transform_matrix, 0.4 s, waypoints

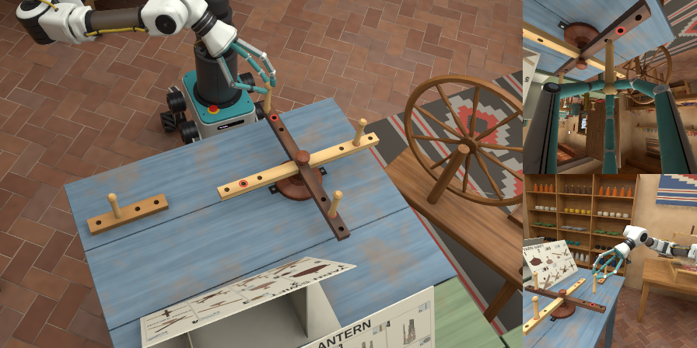R 561 -59 229, 51 57 -64, -43 82 38, 16, tips 0 -16 198, 12 7 198, -12 7 198. Base. Camera 1384 -469 1187, -50 25 -83, 38 92 5
matrix: -0.746 -0.430 0.509 0.561 -0.081 0.817 0.571 -0.059 -0.661 0.385 -0.644 0.229; gripper: 0.016; thumb: 0.000 -0.016 0.198; index: 0.012 0.007 0.198; middle: -0.012 0.007 0.198
base: 0.000 0.000 0.000

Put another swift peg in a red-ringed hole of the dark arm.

matrix: -0.746 -0.430 0.509 0.554 -0.080 0.816 0.572 -0.031 -0.661 0.386 -0.644 0.200; gripper: 0.001; thumb: 0.000 -0.004 0.195; index: -0.004 -0.005 0.191; middle: 0.005 -0.004 0.191
